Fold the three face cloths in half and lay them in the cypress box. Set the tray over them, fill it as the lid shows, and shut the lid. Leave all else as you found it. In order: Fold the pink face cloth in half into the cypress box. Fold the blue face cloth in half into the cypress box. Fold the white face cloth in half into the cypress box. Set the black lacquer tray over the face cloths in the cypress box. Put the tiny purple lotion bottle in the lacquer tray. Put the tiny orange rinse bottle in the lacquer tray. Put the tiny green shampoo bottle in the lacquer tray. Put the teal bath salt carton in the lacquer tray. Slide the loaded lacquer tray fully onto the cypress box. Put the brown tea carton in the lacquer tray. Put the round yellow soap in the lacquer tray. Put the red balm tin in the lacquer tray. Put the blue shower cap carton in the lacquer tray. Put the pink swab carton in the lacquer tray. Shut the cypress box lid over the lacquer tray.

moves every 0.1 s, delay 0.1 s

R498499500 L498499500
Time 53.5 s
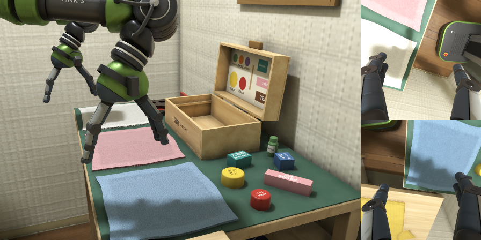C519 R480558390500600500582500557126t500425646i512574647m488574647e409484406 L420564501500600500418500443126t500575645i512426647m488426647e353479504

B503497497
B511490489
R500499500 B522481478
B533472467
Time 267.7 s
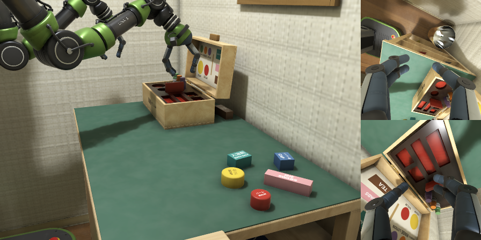C519 R507552532513599508402512514049t500466645i512533647m488533647e424526473 L436547587501600500580500560045t500532645i512469646m488469646e358540544

R520500440498517501500
R521502439498518501500
R521504439498519502500
R521505438498520502500
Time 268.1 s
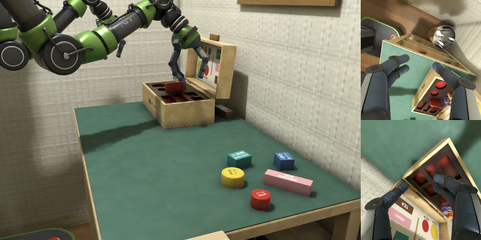C519 R514553513513599504406511532049t500466645i512533647m488533647e425528467 L436547587501600500580500560045t500532645i512469646m488469646e358540544

R521507438498520502500
R521508439498520502500
R521510439497519501500
R521510441497519501500
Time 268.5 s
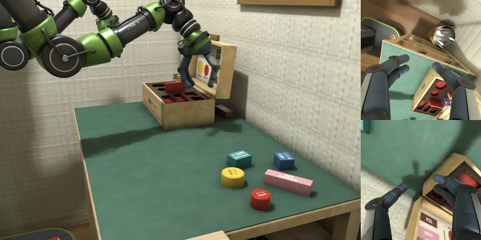C519 R520555494511599499414510551049t500466645i512533647m488533647e428528461 L436547587501600500580500560045t500532645i512469646m488469646e358540544

R520511442498519501500
R520511443498519501500
R519512445498517501500
R519513448498515501500
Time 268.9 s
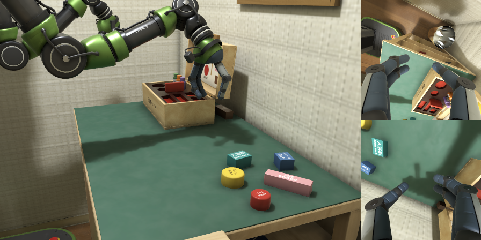C519 R527559477509599495426510567049t500466645i512533647m488533647e432528457 L436547587501600500580500560045t500532645i512469646m488469646e358540544

R518514450499513501500
R517516453499512501500
R517518455499511500500
R516519458499511500500
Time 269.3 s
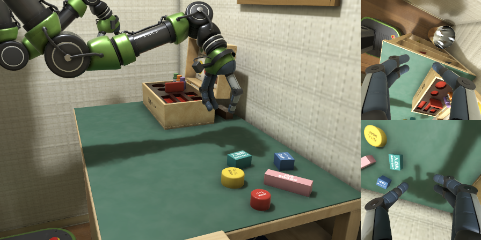C519 R532563461507600493436510576049t500466645i512533647m488533647e436526453 L436547587501600500580500560045t500532645i512469646m488469646e358540544

R516519461500510500500
R514519464500509500500
R513518467500508500500
R512517471499508500500
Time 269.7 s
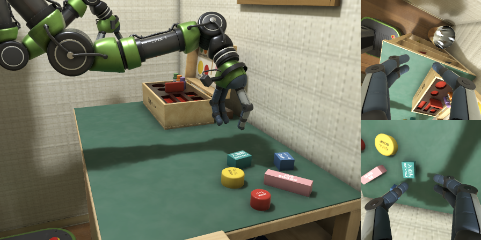C519 R538569449506600492445510583049t500466645i512533647m488533647e440524449 L436547587501600500580500560045t500532645i512469646m488469646e358540544

R510516474499507500500
R509513478499506500500
R506509485
hold
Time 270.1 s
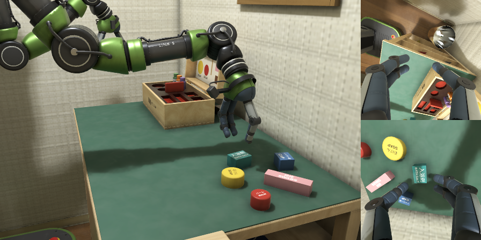C519 R541575441505599491451510587049t500466645i512533647m488533647e445521446 L436547587501600500580500560045t500532645i512469646m488469646e358540544

hold
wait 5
R499499501
hold
hold
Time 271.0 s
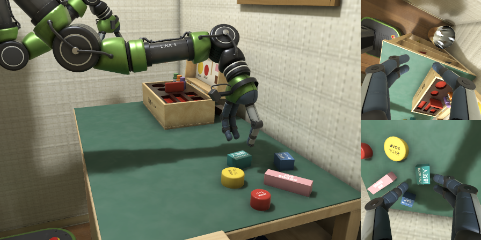C519 R542575440505599491452511587049t500466645i512533647m488533647e445521446 L436547587501600500580500560045t500532645i512469646m488469646e358540544

R499501500
R498503500
R498506500
R497509499
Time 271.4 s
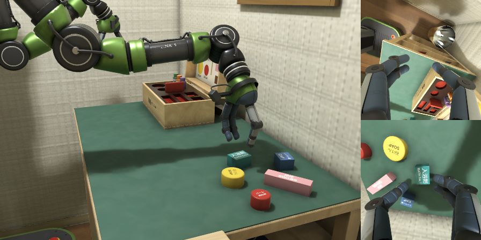C519 R542576440505599491452511587049t500466645i512533647m488533647e445521446 L436547587501600500580500560045t500532645i512469646m488469646e358540544

R498511499
R498512499
R498513500
R498514500
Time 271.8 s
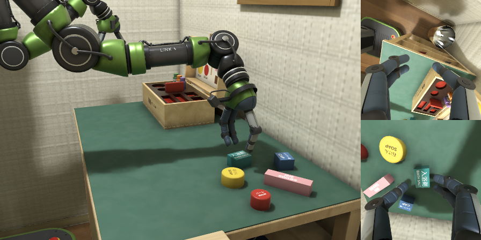C519 R541580440505599491452511587049t500466645i512533647m488533647e445521446 L436547587501600500580500560045t500532645i512469646m488469646e358540544

R498514500
R499513500
R499512500
R499511500
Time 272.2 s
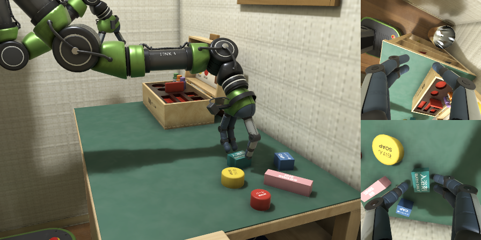C519 R541585440505599491452511587049t500466645i512533647m488533647e445521446 L436547587501600500580500560045t500532645i512469646m488469646e358540544

R499510500
R500508500
hold
hold
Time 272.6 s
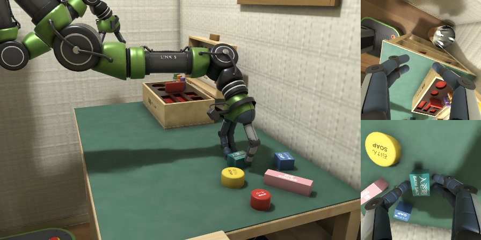C519 R541587440505599491452511587049t500466645i512533647m488533647e445521446 L436547587501600500580500560045t500532645i512469646m488469646e358540544

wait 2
Rt500504500i500496500m500496500
Ri500495500m500495500
Rt500504500i500495500m500495500
Rt500504500i500495500m500495500
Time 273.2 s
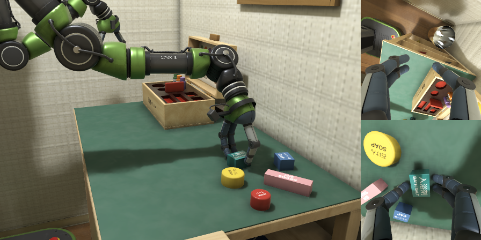C519 R541588440505599491452511587044t500469645i512530647m488530647e446521446 L436547587501600500580500560045t500532645i512469646m488469646e358540544

Rt500504500i500495500m500495500
Rt500504500i500495500m500495500
Rt500504500i500495500m500495500
Rt500500501i500499500m500499500
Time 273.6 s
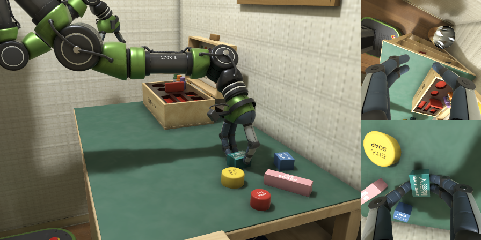C519 R541588440505599491452511587035t500473645i512525647m488525647e446521446 L436547587501600500580500560045t500532645i512469646m488469646e358540544

Rt500503499i500498499m500497499
Rt500507498i500495498m500495498
Rt500509497i500494498m500494498
hold
Rt500508498i500494499m500493499
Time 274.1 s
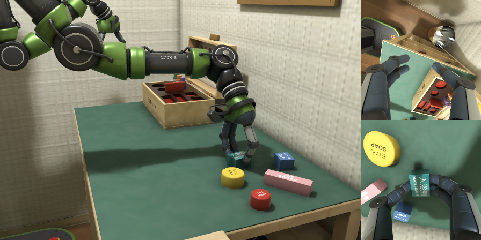C519 R541588440505599491452511587032t500475645i512524646m488523646e446521446 L436547587501600500580500560045t500532645i512469646m488469646e358540544

Rm500493498
hold
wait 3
R498494500
R498489500
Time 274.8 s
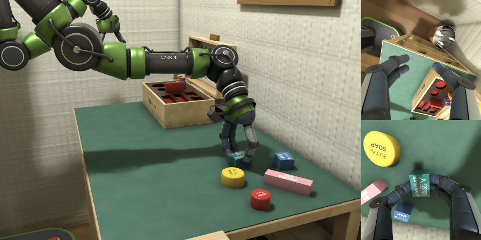C519 R541588440505599491452511587031t500475645i512524647m488523646e446521446 L436547587501600500580500560045t500532645i512469646m488469646e358540544

R498484501
R498481501
R499480502500499500500
R498479503500498500500
